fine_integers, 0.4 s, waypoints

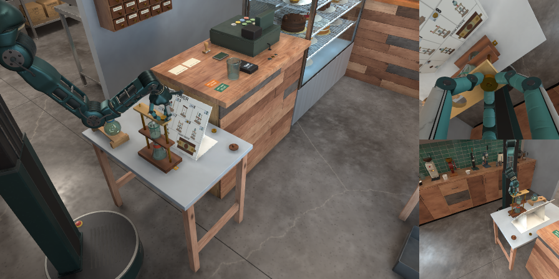R 528 47 318, 0 0 -100, -59 -80 0, 22, tips 0 -19 152, 17 10 151, -17 10 152. Base. Camera 423 -1113 1181, 20 72 -66, 96 -29 -3
52752,4709,31802,-29817,9833,47,2243,0,-1885,15212,1693,977,15100,-1745,1008,15191,0,0,0

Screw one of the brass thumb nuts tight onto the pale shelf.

52835,4763,31877,-27164,15789,71,617,0,922,13507,-1408,-723,12898,1652,-991,12487,13,0,4
